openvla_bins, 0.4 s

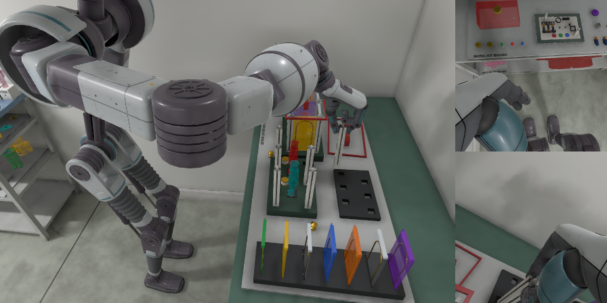R 347 -69 925, 11 75 65, 96 8 -27, 4, tips 21 38 153, 24 70 155, 9 54 82. L -141 -10 1328, -58 80 15, -76 -47 -46, 119, tips 21 14 152, 30 -130 154, 6 -130 154. Base. Camera 1635, -7 -75 -65

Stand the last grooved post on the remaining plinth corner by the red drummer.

72 112 152 128 128 128 0 128 128 128 128 128 128 128 129 127 128 128 128 128 128 128 255 128 128 128 128 128 128 128 128 128 128 128 128
